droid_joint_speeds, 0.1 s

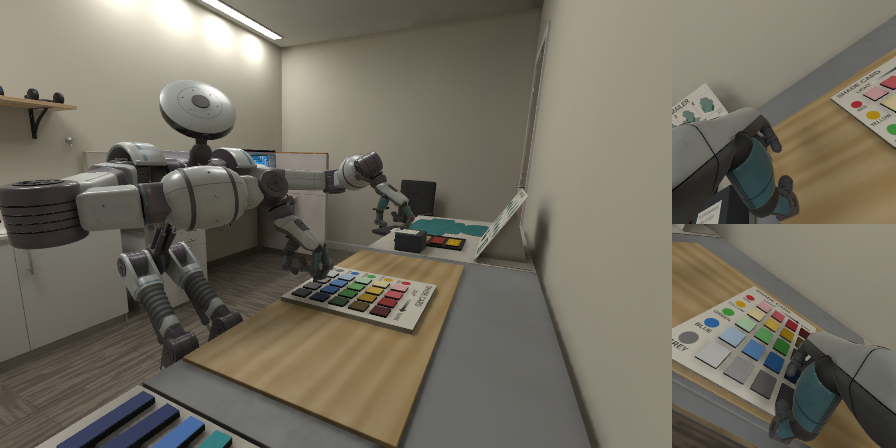R joints 121 45 -84 120 -123 82 -111, 708 -73 58, -7 -1 -100, 99 12 -7, 27, tips 24 26 134, 24 92 136, 9 54 93. L joints 116 67 -69 112 62 -78 51, 769 357 131, 0 0 -100, -99 -13 0, 27, tips 24 -25 133, 25 -91 135, 9 -54 93. Torso joints 282. Base. Camera 1230 -721 368, -54 82 -19, 83 55 3

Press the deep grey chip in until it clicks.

[0.08, 0.13, 0.11, -0.33, 0.21, -0.14, -0.45, 0.78, 0.000, 0.000, 0.000, 0.000, -0.006, -0.009, 0.000, 0.000, 0.000, 0.00, 0.01, 0.00, 0.01, 0.00, 0.00, 0.00, 0.77, 0.000, 0.000, 0.000, 0.000, 0.000, 0.000, 0.000, 0.000, 0.000, 0.000, 0.000, 0.000, 0.00]
